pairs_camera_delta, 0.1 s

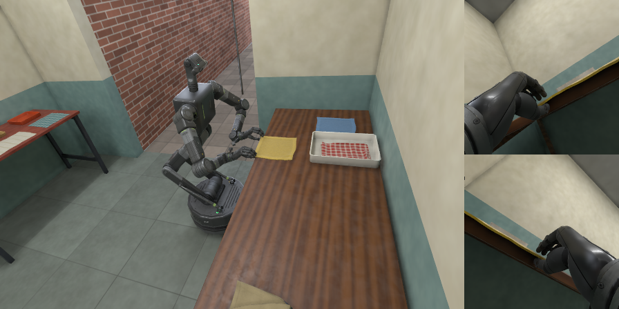R 145 3 1653, 95 32 -7, 20 -73 -65, 12, tips 15 32 124, 21 59 126, 4 60 126, -12 59 122, -28 62 109. L 212 -126 1817, 91 38 -14, -20 73 65, 15, tips 15 -32 124, 21 -62 125, 4 -62 125, -12 -59 122, -28 -61 109. Base. Camera 986, -13 -80 -58

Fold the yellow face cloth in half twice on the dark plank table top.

R: position x=-1 y=+0 z=+1 grip=-10 thumb thumb_x=+0 thumb_y=+5 thumb_z=+0 index index_x=+0 index_y=-7 index_z=+0 middle middle_x=+0 middle_y=-6 middle_z=+0 ring ring_x=+0 ring_y=-5 ring_z=+0 little little_x=+0 little_y=-4 little_z=+0 | L: position x=-1 y=+0 z=+0 grip=-8 thumb thumb_x=+0 thumb_y=-4 thumb_z=+0 index index_x=+0 index_y=+5 index_z=+0 middle middle_x=+0 middle_y=+5 middle_z=+0 ring ring_x=+0 ring_y=+5 ring_z=+0 little little_x=+0 little_y=+6 little_z=+0
